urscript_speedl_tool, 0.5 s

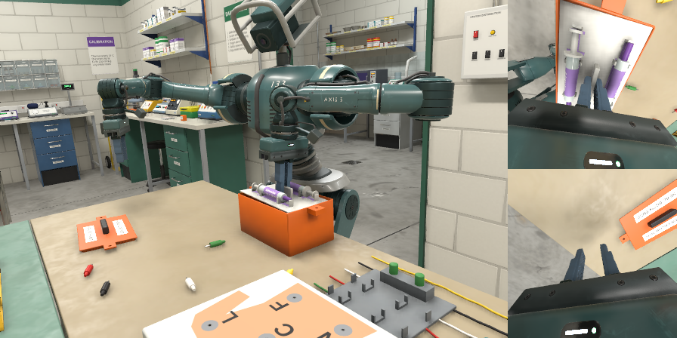R -426 215 1159, 0 100 1, 5 1 -100, 30. L 52 262 873, -8 100 0, -83 -7 -56, 7. Base. Camera 383, -2 24 97, 100 7 0

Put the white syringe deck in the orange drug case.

speedl(in_tool([0.000, 0.000, 0.000, 0.00, 0.00, 0.00]), a=5) # right
rq_move(186) # right
speedl(in_tool([-0.003, 0.004, 0.025, 0.12, 0.08, 0.00]), a=5) # left
rq_move(255) # left
set_base([0.000, 0.000, 0.000])
